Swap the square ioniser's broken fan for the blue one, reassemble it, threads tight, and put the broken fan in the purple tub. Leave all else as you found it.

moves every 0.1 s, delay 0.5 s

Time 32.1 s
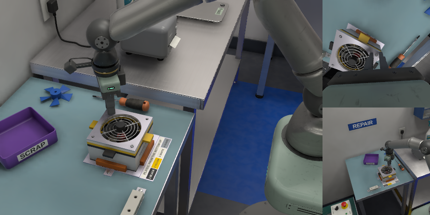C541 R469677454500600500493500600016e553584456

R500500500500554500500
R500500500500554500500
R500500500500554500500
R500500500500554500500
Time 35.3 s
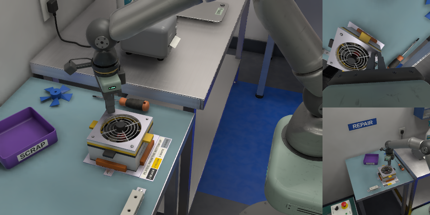C541 R469676454500600500457500590007e553585460

R500500500500446500500
R500500500500446500500
R500500500500446500500
R500500500500446499500
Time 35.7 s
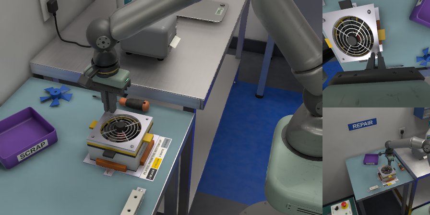C541 R469676454500600500404500529007e553586466

R500500500500446499500
R500500500500449500500
R500500500500469500500
R500500500500490500500
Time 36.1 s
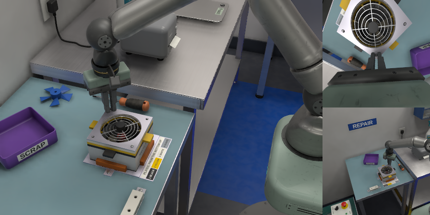C541 R469676454500600500414500448007e553588473

hold
R500500500500500500500
R500500500500504500510
R500500500500523500509
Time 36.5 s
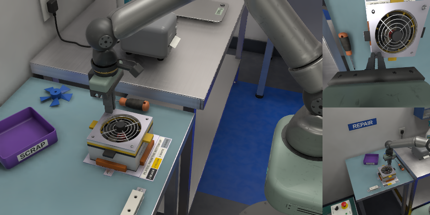C541 R469676454500600500484500401007e552592480

R500500500500543500500
R500500499500552500500
R500500499500554500500
R500500500500555500500
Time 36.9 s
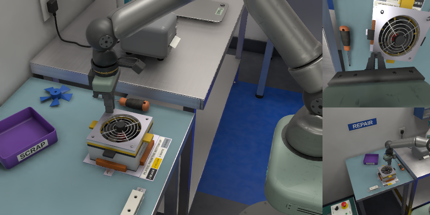C541 R469676454500600500487500401007e552592480

R500500500500555500500
R500500500500554500500
R500500500500554500500
R500500500500554500500
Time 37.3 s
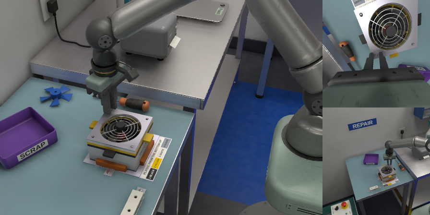C541 R469677454500600500430500429016e553589474

R500500500500554500500
R500500500500555500500
R500500500500554500500
R500500500500554500500
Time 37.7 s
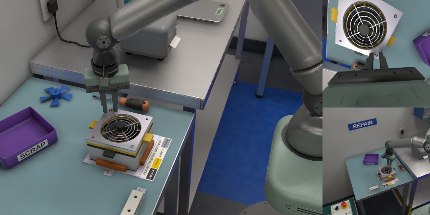C541 R469676454500600500400500504016e553587467

R500500500500554500500
R500500500500554500500
R500500500500554500500
R500500500500554500500
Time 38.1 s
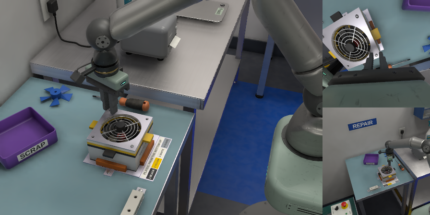C541 R469677454500600500428500570016e553585463

R500500500500554500500
R500500500500555500500
R500500500500555500500
R500500500500554500500
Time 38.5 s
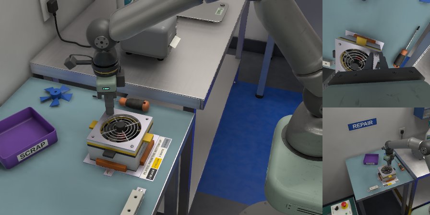C541 R469677454500600500503500600016e553584457

R500500500500554500500
R500500500500554500500
R500500500500554500500e499501492
R500500500500554500500
